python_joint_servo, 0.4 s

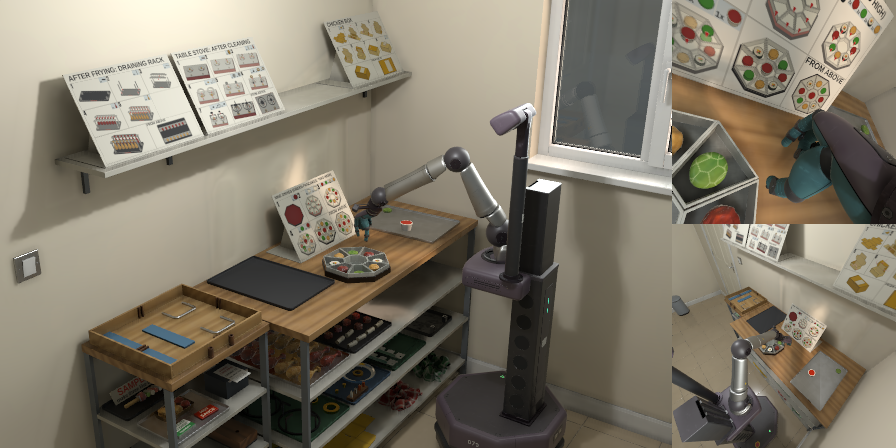R joints -30 32 -11 90 -35 37 71, 616 151 78, 0 0 -100, 91 -41 0, 29, tips 15 16 125, 15 77 125, 7 44 73, -10 41 63, -22 40 57. Torso joints 608. Base. Camera -1120 2803 1406, 53 -76 -37, -82 -58 0
arm.servo_j([-0.526, 0.560, -0.190, 1.573, -0.608, 0.642, 1.236])
arm.gripper.move(0.029)
arm.move_thumb(0.015, 0.016, 0.125)
arm.move_index(0.015, 0.077, 0.125)
arm.move_middle(0.007, 0.044, 0.073)
arm.move_ring(-0.010, 0.041, 0.063)
arm.move_little(-0.022, 0.040, 0.057)
torso.move(0.608)
base.move(0.000, 0.000, 0.000)

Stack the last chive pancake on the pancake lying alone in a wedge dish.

arm.servo_j([-0.170, 0.507, -0.126, 1.654, -0.512, 0.447, 0.882])
arm.move_index(0.015, 0.076, 0.125)
arm.move_ring(-0.010, 0.041, 0.065)
arm.move_little(-0.022, 0.040, 0.058)
